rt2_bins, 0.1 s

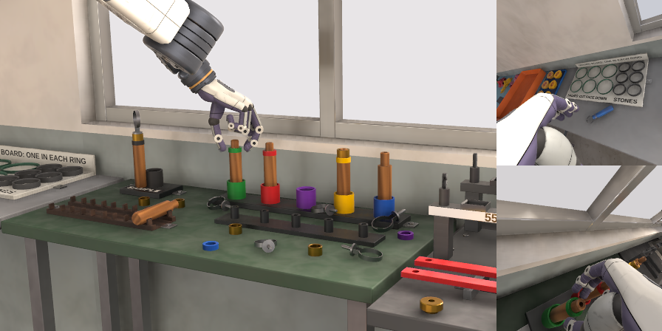R 562 -591 922, 2 -1 -100, -17 -98 1, 35, tips 15 22 124, 24 72 125, 6 71 125, -10 39 63, -22 39 57. L 609 -5 1147, 0 0 -100, -100 0 0, 96, tips 15 12 123, 21 -106 124, 4 -106 125, -13 -107 122, -28 -104 102. Base. Camera -955 -277 1220, 95 -21 -22, -23 -97 -3

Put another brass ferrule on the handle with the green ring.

0 128 130 138 128 128 129 163 128 128 128 128 128 128 128 128 128 128 128 129 128 128 128 128 128 128 128 128 128 0 128 128 128 128 128 128 128 128 128 128 128 128 128 128 128 128 128 128
